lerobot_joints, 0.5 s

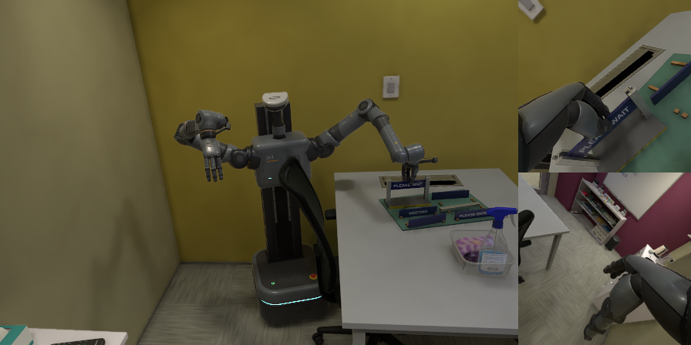R joints 22 122 14 113 115 -76 34, 481 -331 1111, 0 0 -100, 100 0 0, 96, tips 17 -13 122, 29 106 123, 6 107 125, -18 107 121. L joints -21 134 1 99 122 -103 165, 356 564 877, -5 2 -100, 95 -29 -5, 0, tips 17 -39 123, 24 -56 125, 6 -54 124, -13 -51 121. Torso joints 457. Base. Camera 1985 -307 1722, -92 9 -39, 13 99 -9
{"right_j1.pos": 22.1, "right_j2.pos": 121.9, "right_j3.pos": 14.0, "right_j4.pos": 113.3, "right_j5.pos": 114.5, "right_j6.pos": -76.2, "right_j7.pos": 34.5, "right_grip.pos": 100, "right_thumb_x.pos": 16.8, "right_thumb_y.pos": -12.7, "right_thumb_z.pos": 121.9, "right_index_x.pos": 29.1, "right_index_y.pos": 106.0, "right_index_z.pos": 123.5, "right_middle_x.pos": 5.6, "right_middle_y.pos": 107.0, "right_middle_z.pos": 124.6, "right_ring_x.pos": -18.0, "right_ring_y.pos": 106.8, "right_ring_z.pos": 121.1, "left_j1.pos": -21.3, "left_j2.pos": 134.0, "left_j3.pos": 0.9, "left_j4.pos": 98.5, "left_j5.pos": 121.7, "left_j6.pos": -102.9, "left_j7.pos": 164.9, "left_grip.pos": 0, "left_thumb_x.pos": 17.0, "left_thumb_y.pos": -39.1, "left_thumb_z.pos": 123.4, "left_index_x.pos": 24.3, "left_index_y.pos": -56.0, "left_index_z.pos": 124.6, "left_middle_x.pos": 5.6, "left_middle_y.pos": -54.0, "left_middle_z.pos": 124.2, "left_ring_x.pos": -12.9, "left_ring_y.pos": -51.2, "left_ring_z.pos": 121.2, "t1.pos": 456.8, "forward.pos": 0.0, "left.pos": 0.0, "turn_left.pos": 0.0}

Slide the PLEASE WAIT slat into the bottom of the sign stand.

{"right_j1.pos": 22.3, "right_j2.pos": 121.7, "right_j3.pos": 13.8, "right_j4.pos": 113.4, "right_j5.pos": 114.4, "right_j6.pos": -76.3, "right_j7.pos": 34.5, "right_grip.pos": 100, "right_thumb_x.pos": 16.8, "right_thumb_y.pos": -12.7, "right_thumb_z.pos": 121.9, "right_index_x.pos": 29.1, "right_index_y.pos": 105.9, "right_index_z.pos": 123.5, "right_middle_x.pos": 5.6, "right_middle_y.pos": 107.0, "right_middle_z.pos": 124.6, "right_ring_x.pos": -18.0, "right_ring_y.pos": 106.8, "right_ring_z.pos": 121.1, "left_j1.pos": -34.6, "left_j2.pos": 133.0, "left_j3.pos": 7.3, "left_j4.pos": 99.0, "left_j5.pos": 119.9, "left_j6.pos": -95.0, "left_j7.pos": 167.7, "left_grip.pos": 0, "left_thumb_x.pos": 20.7, "left_thumb_y.pos": -71.1, "left_thumb_z.pos": 107.4, "left_index_x.pos": 22.8, "left_index_y.pos": -35.6, "left_index_z.pos": 114.8, "left_middle_x.pos": 5.6, "left_middle_y.pos": -45.5, "left_middle_z.pos": 120.1, "left_ring_x.pos": -12.1, "left_ring_y.pos": -44.8, "left_ring_z.pos": 118.2, "t1.pos": 456.8, "forward.pos": 0.0, "left.pos": 0.0, "turn_left.pos": 0.0}
